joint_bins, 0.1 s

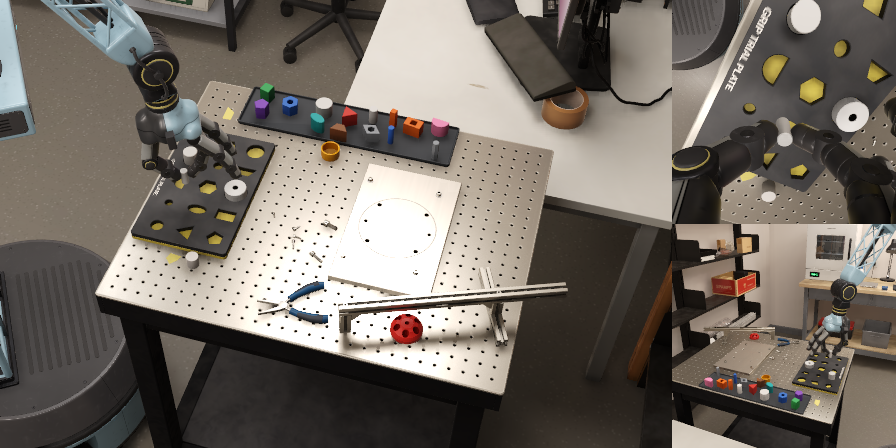R joints 82 27 51 139 -46 26 12, 420 -254 976, 9 -1 -100, 99 -9 9, 9, tips 0 -17 176, 30 95 176, 0 15 178, -30 95 176. Torso joints 557. Base. Camera 283 -1594 2383, 20 61 -76, 95 -30 1

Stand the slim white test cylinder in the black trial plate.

121 131 117 131 119 122 133 0 128 128 128 128 128 128 128 128 128 128 128 128 128 128 128 128
